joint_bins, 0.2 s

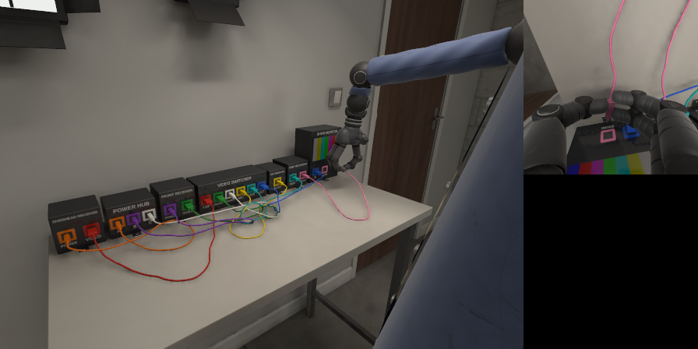R joints 121 66 -130 92 -71 12 38, 753 -625 76, 10 6 -99, 22 97 8, 3, tips 0 -14 158, 15 11 158, -15 12 160. Torso joints 659. Base. Camera 82 250 423, 77 -55 -33, -58 -81 0

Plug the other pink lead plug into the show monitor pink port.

116 122 133 108 132 138 82 0 128 128 128 128 128 128 128 128 128 129 128 128 128
